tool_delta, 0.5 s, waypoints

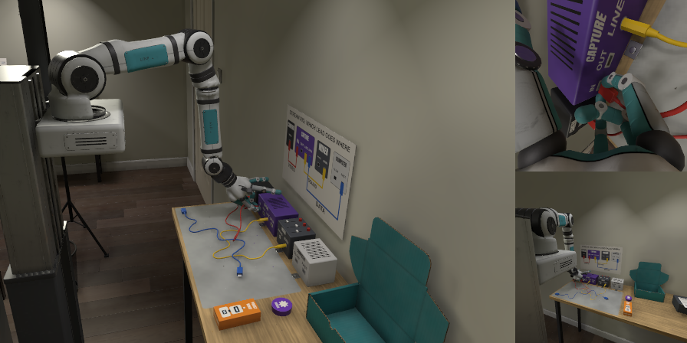R 27 697 1378, 65 73 20, -74 56 38, 90, tips 0 -124 124, 16 -7 147, -12 -17 93, -9 12 146, -112 -36 129. Base. Camera 745, 2 37 93, 100 -5 0

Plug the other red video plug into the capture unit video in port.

R498498505500500500485t500499500i484506491r510489492l500500500 B500500500
